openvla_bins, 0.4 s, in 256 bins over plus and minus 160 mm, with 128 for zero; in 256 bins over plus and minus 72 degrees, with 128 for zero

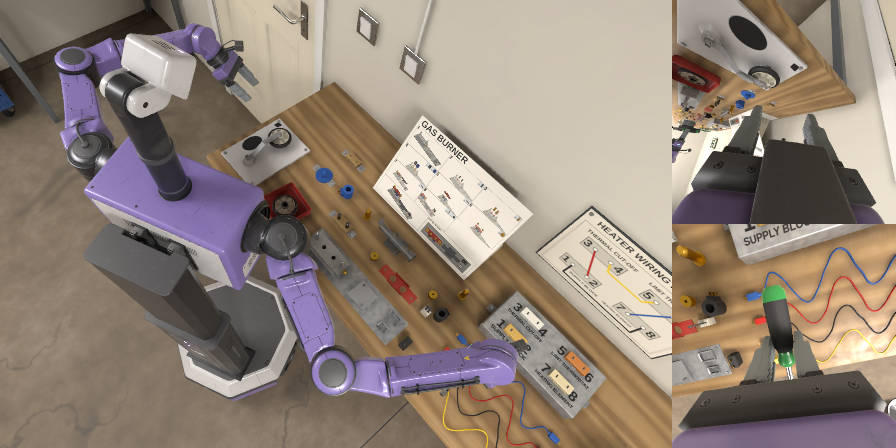R 345 358 1092, 7 35 93, 59 74 -32, 28. L -277 -433 1401, 57 50 65, 25 -86 44, 60. Base. Camera 1250, 7 -45 -89

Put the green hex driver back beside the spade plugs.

130 151 169 128 128 128 32 128 128 128 128 128 128 163 128 128 128
